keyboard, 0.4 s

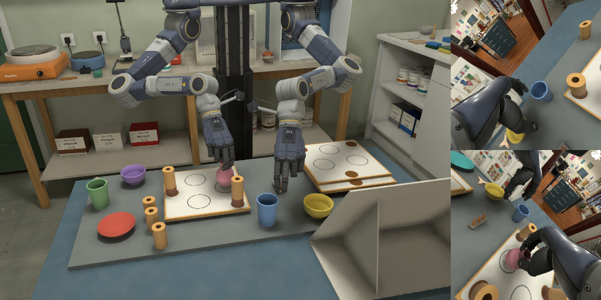R -21 535 890, 0 100 0, 34 0 -94, 16, tips 15 31 124, 24 61 125, 6 63 125, -10 43 56, -22 42 51. L 132 521 778, 0 100 0, 18 0 98, 70, tips 15 -4 124, 24 -89 126, 6 -89 125, -10 -40 66, -21 -39 60. Base. Camera 649, -2 48 88, 100 3 0

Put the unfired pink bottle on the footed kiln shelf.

R> a1 f10 x15 thumb -1 -1 0
